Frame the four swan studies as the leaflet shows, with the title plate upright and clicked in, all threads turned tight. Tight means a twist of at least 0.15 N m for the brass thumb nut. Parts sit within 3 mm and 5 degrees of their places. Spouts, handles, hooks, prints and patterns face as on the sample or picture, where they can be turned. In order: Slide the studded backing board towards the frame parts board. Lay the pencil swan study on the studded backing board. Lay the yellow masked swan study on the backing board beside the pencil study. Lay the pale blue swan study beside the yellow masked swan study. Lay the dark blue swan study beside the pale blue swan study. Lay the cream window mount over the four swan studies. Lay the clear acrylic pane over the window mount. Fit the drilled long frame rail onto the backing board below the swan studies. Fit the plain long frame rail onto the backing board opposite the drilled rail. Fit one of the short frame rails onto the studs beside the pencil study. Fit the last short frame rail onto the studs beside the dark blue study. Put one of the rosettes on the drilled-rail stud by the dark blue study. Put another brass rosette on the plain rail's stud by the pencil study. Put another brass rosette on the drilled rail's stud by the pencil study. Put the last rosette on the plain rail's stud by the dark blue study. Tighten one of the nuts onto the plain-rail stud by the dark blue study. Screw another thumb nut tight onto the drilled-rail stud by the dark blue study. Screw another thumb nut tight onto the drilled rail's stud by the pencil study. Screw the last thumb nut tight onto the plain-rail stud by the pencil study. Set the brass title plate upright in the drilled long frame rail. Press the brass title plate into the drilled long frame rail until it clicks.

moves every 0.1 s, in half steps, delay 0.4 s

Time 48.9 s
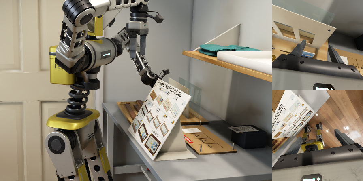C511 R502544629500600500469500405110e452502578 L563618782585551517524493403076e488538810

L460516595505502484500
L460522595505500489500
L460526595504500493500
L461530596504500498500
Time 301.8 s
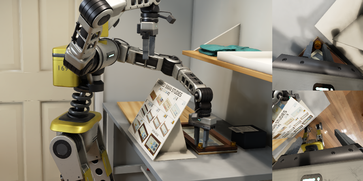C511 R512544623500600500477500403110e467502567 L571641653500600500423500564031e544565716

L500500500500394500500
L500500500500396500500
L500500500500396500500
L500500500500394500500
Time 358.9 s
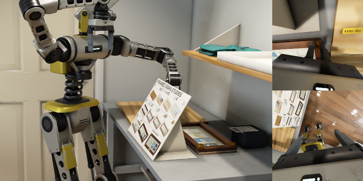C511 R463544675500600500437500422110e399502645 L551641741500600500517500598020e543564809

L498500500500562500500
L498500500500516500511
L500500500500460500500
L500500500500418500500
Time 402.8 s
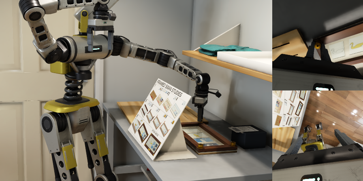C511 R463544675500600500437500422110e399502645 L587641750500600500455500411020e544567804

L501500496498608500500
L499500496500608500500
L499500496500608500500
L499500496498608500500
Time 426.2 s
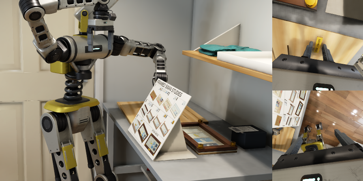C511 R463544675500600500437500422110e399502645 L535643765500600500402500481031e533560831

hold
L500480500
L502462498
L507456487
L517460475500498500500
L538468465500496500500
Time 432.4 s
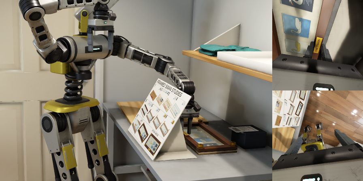C511 R463544675500600500437500422110e399502645 L561642697500600500403500477026e540571764

hold
L500506500
L500512500
L500516500
L500518500
L500524500
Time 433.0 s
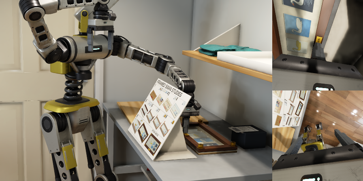C511 R463544675500600500437500422110e399502645 L561641697500600500403500477000e540571764

L500530500
L500536502
L500542502
hold
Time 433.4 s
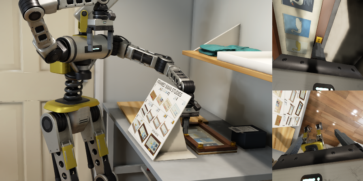C511 R462544676500600500437500422110e399502645 L561641697501600500403501477000e540571764

hold
hold
L500530500
L500516500
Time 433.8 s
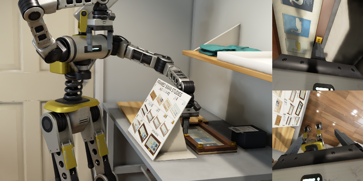C511 R462544676500600500437500422110e399502645 L561642697501600500403501477000e539571764

L500506500
L500496500500500500526
L500494500
hold
hold
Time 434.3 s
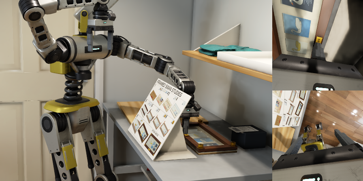C511 R463544675500600500437500422110e399502645 L561642697500600500403500477000e540571764

hold
hold
L500506500
L500512500500500500483
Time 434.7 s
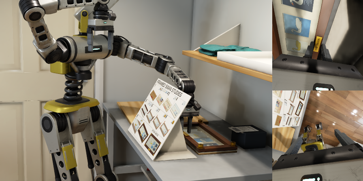C511 R463544675500600500437500422110e399502645 L561641697500600500403500477026e540571764

L500510500
hold
hold
hold
L500502500
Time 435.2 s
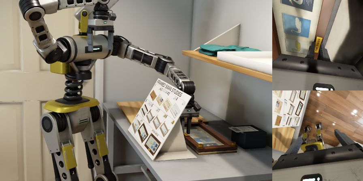C511 R463544675500600500437500422110e399502645 L561642697500600500403500477017e540571764

L500500500
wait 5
L500496500
hold
L500494500
hold
hold
hold
hold
L500500500
hold
hold
hold
L500500500500500500511
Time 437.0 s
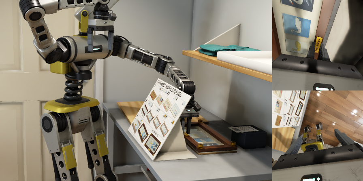C511 R463544675500600500437500422110e399502645 L561642697500600500403500477017e540571764

hold
hold
hold
L499494504
L500478510
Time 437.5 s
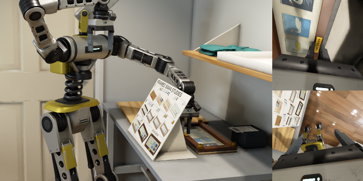C511 R463544675500600500437500422110e399502645 L561642697500600500403500477028e540571764

L501470527500500500518
L497480555
L497492579498500500525
L494494595
L488490602
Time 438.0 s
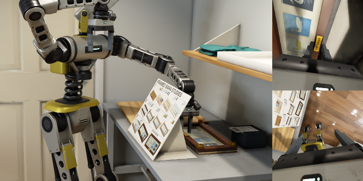C511 R463544675500600500437500422110e399502645 L561640698500600500403500477028e541570765

L482486600
L480484600
L478480600
L478478600
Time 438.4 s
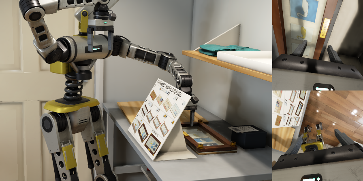C511 R463544675500600500437500422110e399502645 L560637713501600499403501478069e545568783

L477478597
L477478597
L477476597
L477478595
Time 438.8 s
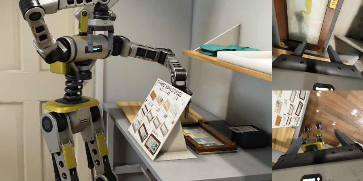C511 R463544675500600500437500422110e399502645 L556633735501600499403501477069e544565806

L481480588
L487482575
L495488556502500500500
L499496535
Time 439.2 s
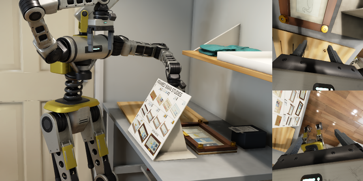C511 R463544675500600500437500422110e399502645 L551628756501600499403501477069e537559826

L499500514
hold
L500500500
hold
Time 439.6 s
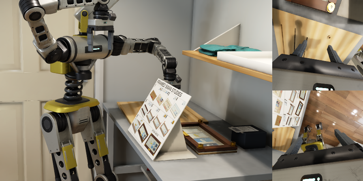C511 R463544675500600500437500422110e399502645 L548624773501600499403501477069e527553840

hold
hold
hold
hold
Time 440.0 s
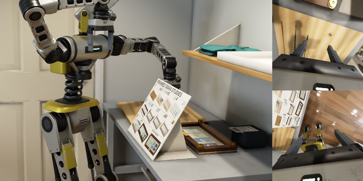C511 R463544675500600500437500422110e399502645 L548624774500600500403500477069e526552841

hold
hold
hold
hold
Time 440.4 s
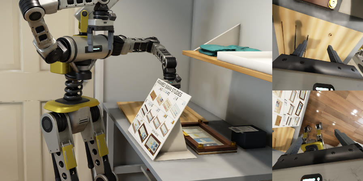C511 R463544675500600500437500422110e399502645 L548624774500600500403500477069e526552841

hold
hold
hold
hold
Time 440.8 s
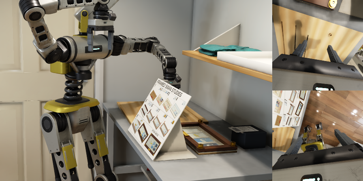C511 R463544675500600500437500422110e399502645 L548624774500600500403500477069e526552841

done
